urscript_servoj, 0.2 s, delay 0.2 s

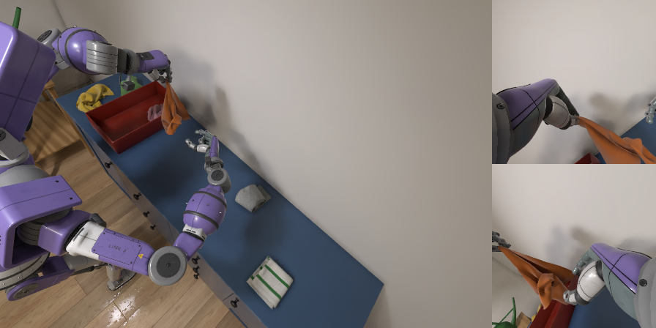R joints 85 66 -59 93 150 -41 7, 546 -174 270, -17 96 -21, 99 17 -1, 25, tips 15 19 124, 15 74 126, 7 44 74, -10 40 66. L joints 134 13 -69 97 50 -101 65, 555 -39 435, 38 6 -92, -92 10 -38, 0, tips 13 -42 124, 17 -52 126, 7 -45 63, -10 -44 56. Torso joints 419. Base. Camera 180 -614 1000, 49 26 -83, 67 -73 16
servoj([1.4763, 1.1580, -1.0273, 1.6234, 2.6227, -0.7091, 0.1251]) # right
rq_move(190) # right
set_thumb([0.015, 0.019, 0.124]) # right
set_index([0.015, 0.074, 0.126]) # right
set_middle([0.007, 0.044, 0.074]) # right
set_ring([-0.010, 0.040, 0.066]) # right
servoj([2.3372, 0.2353, -1.2078, 1.6910, 0.8679, -1.7551, 1.1309]) # left
rq_move(255) # left
set_thumb([0.013, -0.042, 0.124]) # left
set_index([0.017, -0.052, 0.126]) # left
set_middle([0.007, -0.045, 0.063]) # left
set_ring([-0.010, -0.044, 0.056]) # left
set_torso([0.419])
set_base([0.000, 0.000, 0.0000])

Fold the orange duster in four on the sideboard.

servoj([1.4792, 1.1483, -1.0298, 1.6091, 2.6203, -0.7149, 0.1249]) # right
rq_move(189) # right
set_thumb([0.016, 0.019, 0.125]) # right
set_index([0.015, 0.075, 0.126]) # right
set_ring([-0.010, 0.041, 0.065]) # right
servoj([2.3066, 0.2468, -1.2323, 1.7182, 0.8453, -1.7380, 1.1564]) # left
set_thumb([0.017, -0.063, 0.116]) # left
set_index([0.020, -0.030, 0.116]) # left
set_middle([0.007, -0.044, 0.063]) # left
set_ring([-0.010, -0.043, 0.056]) # left
